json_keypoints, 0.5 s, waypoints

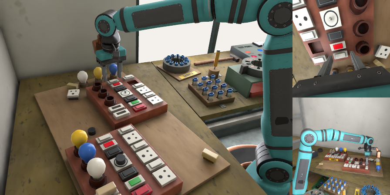R 651 -390 86, 0 0 -100, 95 32 0, 55. Base. Camera 747 477 568, -23 -80 -56, -97 26 3
{"arm": {"points": [651.2, -389.4, 205.8, 615.9, -401.4, 85.7, 686.8, -377.8, 85.8]}, "base": [0.0, 0.0, 0.000]}

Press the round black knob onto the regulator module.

{"arm": {"points": [728.3, -214.8, 220.3, 703.5, -228.1, 100.3, 752.9, -200.4, 100.4]}, "base": [-0.1, -0.2, 0.000]}
